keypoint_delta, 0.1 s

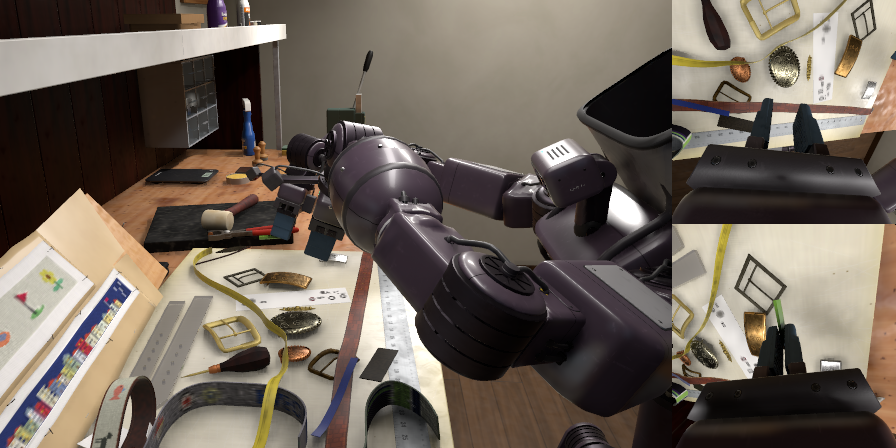R -118 422 1191, -33 92 -19, 9 23 97, 7. L -27 330 876, -30 91 28, 14 -24 96, 28. Camera 532, 0 32 95, 100 1 0

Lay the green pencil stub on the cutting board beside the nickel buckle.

R485510508503510536502501524 L510497496499512471498499469
